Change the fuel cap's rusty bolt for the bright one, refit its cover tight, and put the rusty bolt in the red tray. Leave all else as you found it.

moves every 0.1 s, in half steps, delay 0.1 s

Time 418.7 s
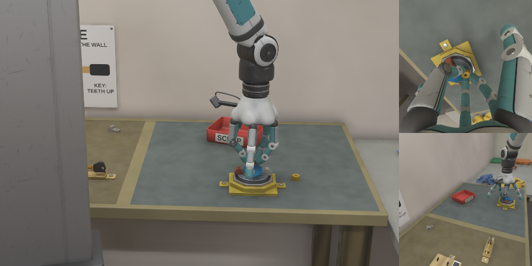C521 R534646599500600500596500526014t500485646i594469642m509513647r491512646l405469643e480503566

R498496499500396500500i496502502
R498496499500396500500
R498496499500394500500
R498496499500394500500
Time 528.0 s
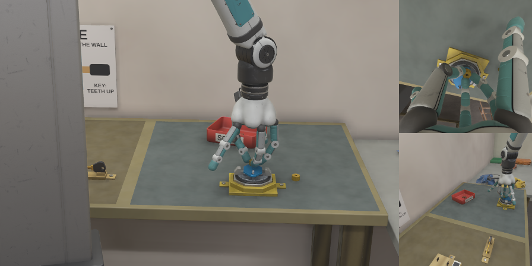C521 R533647599500600500577500436013t500487646i603467638m511514646r493511646l396466636e480503566

R499498502500558500500r507487492l505502504
R500498500501546498500i498501501m487489492r506486492l504501503
R500498500501528498500i496501502m486490491l504501503
Ri496501503m484491492l501500500
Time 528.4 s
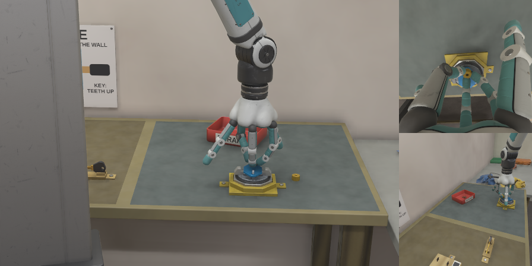C521 R533647599500600499548499412013t500487645i600468640m514511646r494512646l401468640e480503566

Ri495502503m483492491r505485492l499500499
hold
Rt501512492i500500499m486492492r505488493
Rt500505497i503499499m494497497r502494497l498499499
Rt500499500i503499499m501500500r500500499l499499499
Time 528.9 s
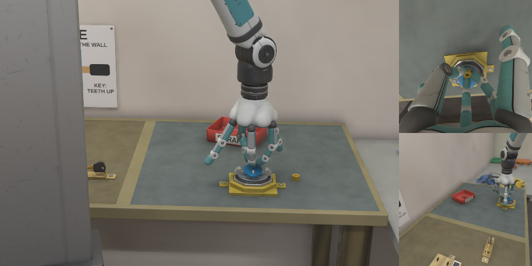C521 R533647599500600499546499411013t500487645i595469643m513512646r494512646l405469643e480503566

Rr499500500
Rm500501500r499500500
Rt500500499m500502500r499500500l501501501
Rt500498500i502499499m500503500r498502500l499500500
Rt500494500i504498497m502506500r495505499l495499497
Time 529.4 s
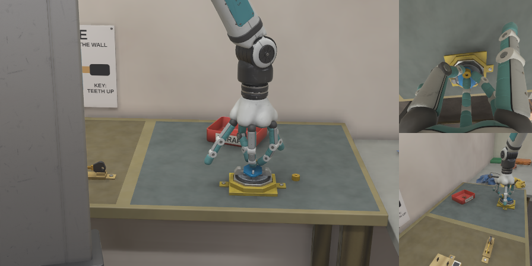C521 R533647599500600500546499411017t500485646i597469642m515512647r493514647l404468642e480503566

Rt500492500m500505500r493505499l489496492
Rt500494501i511497492m499503500r495503500l491497494
Rt500498501i509497493m498501500l489496491
R498494499
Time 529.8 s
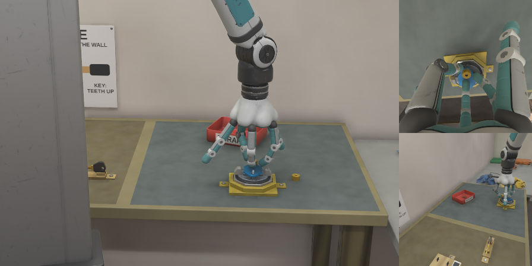C521 R533647599500600500546499411029t500478646i600467640m515517647r488518646l396466637e480503566

R498490499m499500500l493498494
R498482499i504499497r500499500l496499496
R499476497500498500500
R511474500500480500500i504499497m499500500
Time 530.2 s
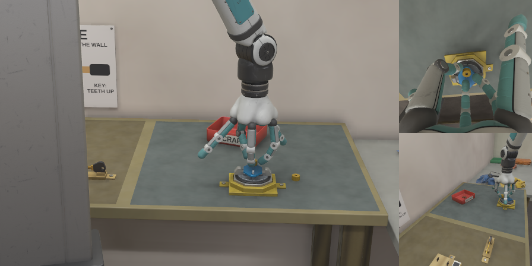C521 R533645599500600500546499411029t500478647i606466636m514518647r487518646l389464631e480502566

R527476501500456500500i504499496l496499497
R543482505500430500500i504498496l496499496
R556492505500412500500
R560498505500402500500l499500499
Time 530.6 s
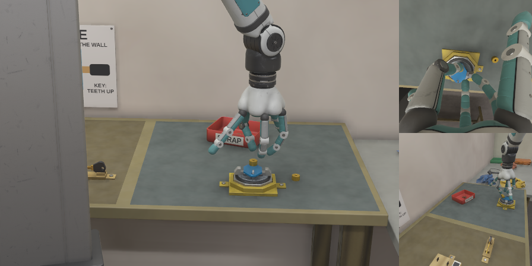C521 R539640600500600500571499429028t500478647i609465633m513518647r487518646l388464630e480502565

R562498505500398500500i504499496
R559502506500400500500
R559512506500402500500
R544528503500426500500i504499496
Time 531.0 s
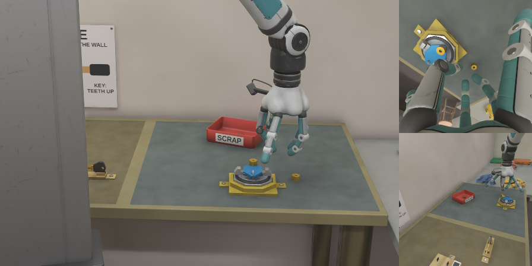C521 R552641601500600500600500496028t500478647i610464632m513518647r487518646l387464629e486510565

R521548501500462500500
R504550499501486498500
R498538499
R498520499i503499497
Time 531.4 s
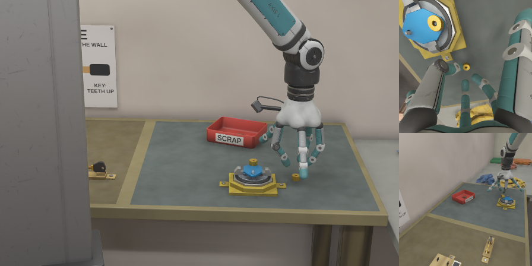C521 R558650602500600500595501531028t500478647i611464631m513518647r487518646l387464629e490520566

hold
hold
hold
hold
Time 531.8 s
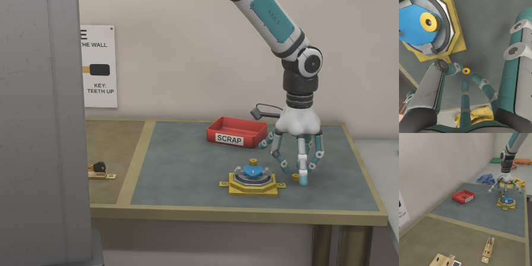C521 R558653602500600500595500531028t500478647i612464630m513518647r487518646l387464629e491522566

hold
R499498497
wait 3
R500508500
R502516501
R500520500
R500516500500502500500
